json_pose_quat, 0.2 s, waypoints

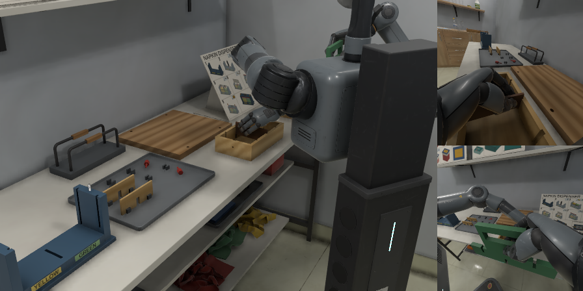R 318 -158 353, -36 56 -75, 84 54 0, 6, tips 17 34 124, 24 57 125, 6 57 125, -13 55 121. L 541 58 67, 59 42 -69, 50 -86 -9, 0, tips 17 -39 124, 24 -55 124, 6 -54 125, -13 -54 121. Base. Camera -870 828 708, 82 -39 -41, -42 -91 1
{"right": {"position": [0.318, -0.158, 0.353], "rotation": [0.310, -0.448, -0.822, -0.169], "gripper": 0.006, "thumb": [0.017, 0.034, 0.124], "index": [0.024, 0.057, 0.125], "middle": [0.006, 0.057, 0.125], "ring": [-0.013, 0.055, 0.121]}, "left": {"position": [0.541, 0.058, 0.067], "rotation": [0.143, -0.893, -0.222, -0.364], "gripper": 0.000, "thumb": [0.017, -0.039, 0.124], "index": [0.024, -0.055, 0.124], "middle": [0.006, -0.054, 0.125], "ring": [-0.013, -0.054, 0.121]}, "base": [0.000, 0.000, 0.000]}

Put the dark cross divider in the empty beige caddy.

{"right": {"position": [0.319, -0.158, 0.353], "gripper": 0.000, "thumb": [0.020, 0.062, 0.113], "index": [0.023, 0.039, 0.118], "middle": [0.006, 0.051, 0.122], "ring": [-0.013, 0.051, 0.119]}, "left": {"position": [0.541, 0.058, 0.060], "rotation": [0.142, -0.894, -0.222, -0.364], "thumb": [0.020, -0.064, 0.112], "index": [0.023, -0.037, 0.116], "middle": [0.006, -0.044, 0.120], "ring": [-0.013, -0.051, 0.120]}, "base": [0.000, 0.000, 0.001]}
